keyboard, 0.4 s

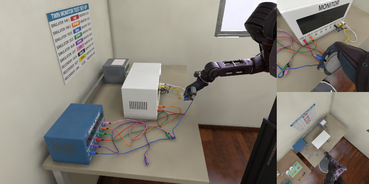R 238 544 845, -33 82 -46, -37 34 87, 1, tips 16 29 90, 16 47 91, 6 38 53, -8 36 47, -18 35 43. Base. Camera 666, -2 49 87, 100 4 0

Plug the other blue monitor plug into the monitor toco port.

> a42 f29 w52 k4 e22 l1 x1
